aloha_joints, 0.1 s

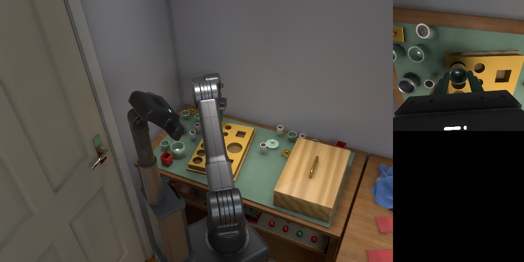R joints -67 69 41 0 70 25, 391 626 101, 0 0 -100, 67 -74 0, 44. Torso joints 493. Base. Camera -374 -778 1445, 31 68 -66, 87 -49 -9
[-1.176, 1.197, 0.723, -0.001, 1.220, 0.441, 0.40, 0.493, 0.000, 0.000, 0.000]

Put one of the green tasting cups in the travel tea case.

[-1.176, 1.213, 0.728, -0.001, 1.200, 0.441, 0.33, 0.493, 0.000, 0.000, 0.000]
